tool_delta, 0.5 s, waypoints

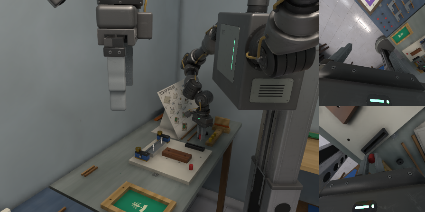R 227 613 1177, 0 100 -1, -50 1 87, 18. L -55 116 379, 0 100 0, -2 0 100, 110. Base. Camera 703, 1 36 93, 100 -2 0

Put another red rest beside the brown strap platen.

R550432533500499500483 L500499501500500500500 B500500500
